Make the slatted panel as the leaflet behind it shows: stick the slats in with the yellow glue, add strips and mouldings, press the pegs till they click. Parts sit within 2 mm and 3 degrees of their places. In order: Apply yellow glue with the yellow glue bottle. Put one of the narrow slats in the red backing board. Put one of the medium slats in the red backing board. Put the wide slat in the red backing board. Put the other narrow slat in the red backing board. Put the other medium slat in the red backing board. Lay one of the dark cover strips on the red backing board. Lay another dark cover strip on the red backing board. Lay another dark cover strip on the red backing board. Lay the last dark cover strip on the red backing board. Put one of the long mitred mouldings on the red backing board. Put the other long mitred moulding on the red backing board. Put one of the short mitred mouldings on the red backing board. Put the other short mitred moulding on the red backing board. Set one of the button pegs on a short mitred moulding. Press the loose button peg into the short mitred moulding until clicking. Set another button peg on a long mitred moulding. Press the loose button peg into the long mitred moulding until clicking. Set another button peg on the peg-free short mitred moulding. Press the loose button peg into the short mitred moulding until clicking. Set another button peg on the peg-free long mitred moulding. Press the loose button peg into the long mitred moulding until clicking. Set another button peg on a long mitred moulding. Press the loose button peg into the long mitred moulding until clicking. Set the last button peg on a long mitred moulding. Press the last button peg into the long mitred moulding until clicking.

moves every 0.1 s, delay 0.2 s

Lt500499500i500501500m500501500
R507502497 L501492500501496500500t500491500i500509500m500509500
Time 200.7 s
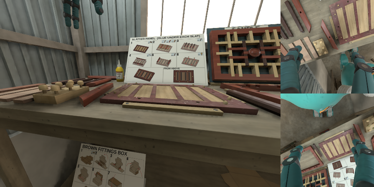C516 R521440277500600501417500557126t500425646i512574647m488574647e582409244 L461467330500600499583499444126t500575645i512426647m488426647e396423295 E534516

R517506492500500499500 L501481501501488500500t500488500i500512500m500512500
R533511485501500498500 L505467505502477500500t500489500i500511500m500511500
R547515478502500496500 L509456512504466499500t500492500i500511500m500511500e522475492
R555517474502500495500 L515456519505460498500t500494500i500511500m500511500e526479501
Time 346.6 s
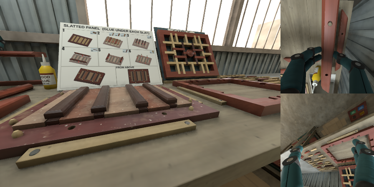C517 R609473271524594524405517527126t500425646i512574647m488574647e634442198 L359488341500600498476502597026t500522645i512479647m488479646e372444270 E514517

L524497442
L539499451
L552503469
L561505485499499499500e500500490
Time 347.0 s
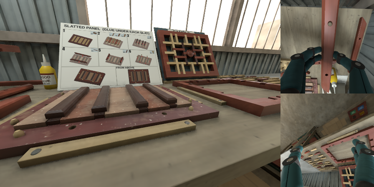C517 R609473271524594524405517527126t500425646i512574647m488574647e634443198 L368487317500600498476502597026t500522645i512479647m488479646e369439244 E514517

L565507499e499503511
L566508509e499503526
L565509515e501504539
L564509518
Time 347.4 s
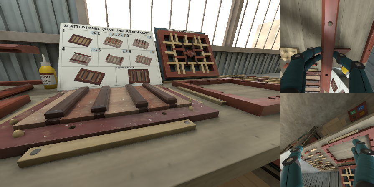C517 R609473271524594524405517527126t500425646i512574647m488574647e634442198 L394489314500600498475502597026t500522645i512479647m488479646e369439245 E514517

L564509519499500499500
L563509520
L563510520
L563510519500499499500
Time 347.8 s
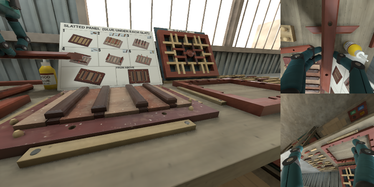C517 R609473271524594524405517527126t500425646i512574647m488574647e634442198 L421493322500600496475504597026t500522645i512479647m488479646e372442268 E514517

L563509518
L563509517e535514555
L563510515e541511551
L563511513
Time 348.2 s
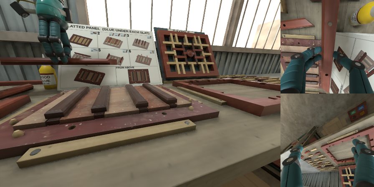C517 R609473271524594524405517527126t500425646i512574647m488574647e634442198 L449498329501600496474504596026t500522645i512479647m488479646e384450293 E514517

L561513507
L556514502
L543516498500500499500
L528517497
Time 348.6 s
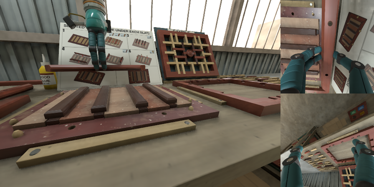C517 R609473271524594524405517527126t500425646i512574647m488574647e634442198 L475503333501600496474504596026t500522645i512479647m488479646e404455311 E514517

L514515497
L506511498
L501507499
L500504500
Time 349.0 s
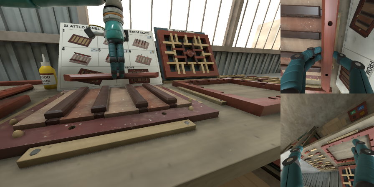C517 R609473271524594524405517527126t500425646i512574647m488574647e634442198 L483509331501600496474504596026t500522645i512479647m488479646e410459315 E514517

hold
hold
hold
L499505498
L499510496500499501500
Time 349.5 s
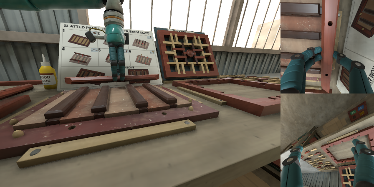C517 R609473271524594524405517527126t500425646i512574647m488574647e634442198 L483511331502600496474504596026t500522645i512479647m488479646e409459315 E514517

L499511496
L500508497
L500505499
L500502500
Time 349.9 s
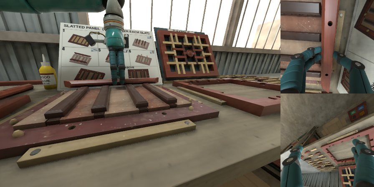C517 R609473271524594524405517527126t500425646i512574647m488574647e634442198 L483514330501600496473504596026t500522645i512479647m488479646e409461315 E514517

hold
L500500500
hold
hold
hold
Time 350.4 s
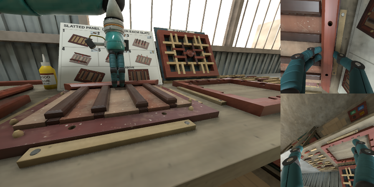C517 R609473271524594524405517527126t500425646i512574647m488574647e634442198 L483516330501600496473504596026t500522645i512479647m488479646e409461315 E514517

Lt500489496i500509497m500509497
Lt500501500i500501500m500501500
Lt500501500i500499500m500499500
Lt500502500i500497500m500497500
Lt500502500i500496500m500496500
Li500496500
Lt500502500
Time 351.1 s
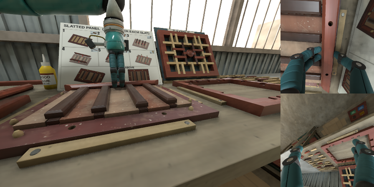C517 R609473271524594524405517527126t500425646i512574647m488574647e634442198 L483515330501600496473504596031t500525646i512477647m488477647e409461315 E514517

hold
hold
hold
L499488499t500502500i500499500m500498500
L496475498e497485497
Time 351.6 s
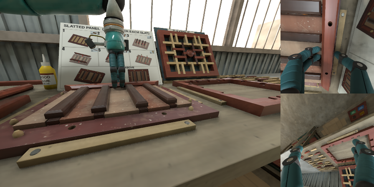C517 R609473271524594524405517527126t500425646i512574647m488574647e634442198 L483515330501600496473504596037t500527646i512473647m488474647e409461315 E514517

L482464494501500500500
L466461490
L452469485501500501500
L444481482501500501500
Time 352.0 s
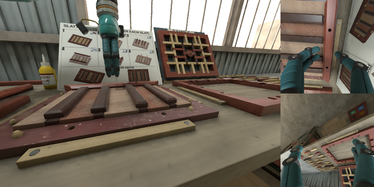C517 R609473271524594524405517527126t500425646i512574647m488574647e633442198 L475502328501600497473503596040t500529646i512472647m488472647e402454310 E514517

L440491481501500501500
L439495482502500501500
L438499484
L438501487501500501500
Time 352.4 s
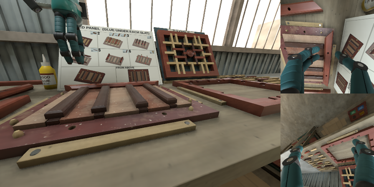C517 R609473271524594524405517527126t500425646i512574647m488574647e634443198 L450496320500600500473500596040t500529646i512472647m488472647e382448290 E514517

L437501494502500501500
L437501501502500501500e484487443
L438501509502500501500e491492457
L440501517e495496471
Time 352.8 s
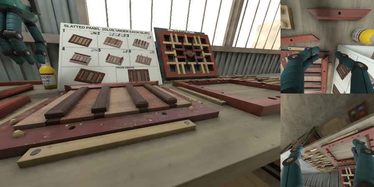C517 R609473271524594524405517527126t500425646i512574647m488574647e634443198 L423497318499600503473497596040t500529646i512472647m488472647e371441262 E514517

L442501525502500501500e498499487
L445501532
L449500538502500501500
L453501542502501502500
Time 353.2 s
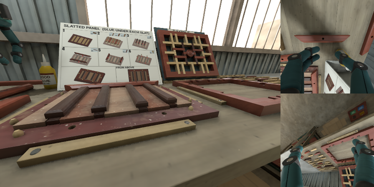C517 R609473271524594524405517527126t500425646i512574647m488574647e634443198 L398497328499600505473495596040t500529646i512472647m488472647e369440256 E514517

L455502545503501502500
L457504546
L459506544502500501500
L464509540502500501500
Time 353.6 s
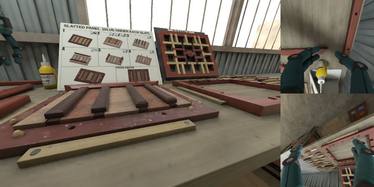C517 R609473271524594524405517527126t500425646i512574647m488574647e634443198 L378498347498600508474492596040t500529646i512472647m488472647e371443267 E514517

L472511532
L482512522
L491512512
L497510506
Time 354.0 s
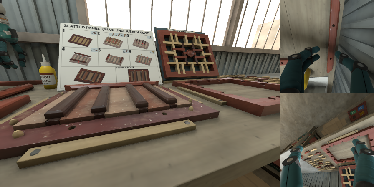C517 R609473271524594524405517527126t500425646i512574647m488574647e634442198 L365502360498600509474491596040t500529646i512472647m488472647e376449280 E514517

L500506502
L501503501
L500502500
L500501500
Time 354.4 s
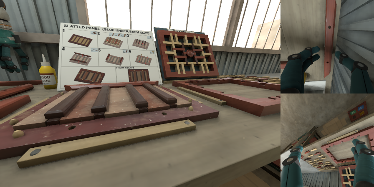C517 R609473271524594524405517527126t500425646i512574647m488574647e634443198 L364505362498600509474490596040t500529646i512472647m488472647e376450282 E514517

hold
hold
L499511504501499500500
L498522507
L498528507
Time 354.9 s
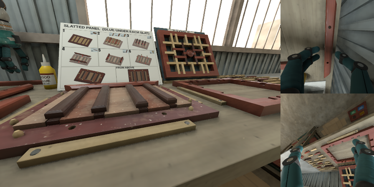C517 R609473271524594524405517527126t500425646i512574647m488574647e634442198 L364506362497600510474490596040t500529646i512472647m488472647e376450282 E514517

L499527506
L500520503
L500513501
L500507500
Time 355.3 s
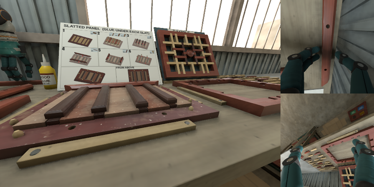C517 R609473271524594524405517527126t500425646i512574647m488574647e634442198 L363517364497599510473490596040t500529646i512472647m488472647e377454285 E514517

L500503500
hold
L500500500
hold
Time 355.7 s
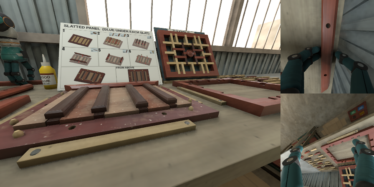C517 R609473271524594524405517527126t500425646i512574647m488574647e634443198 L363520364497599510473490596040t500529646i512472647m488472647e377454285 E514517

hold
Lt500495500i500506500m500505500
hold
Lt500495500i500506500m500505500
Lt500495500i500503500m500505500
Lt500495500i500500499m500505500
Lt500499499i500503499m500501499
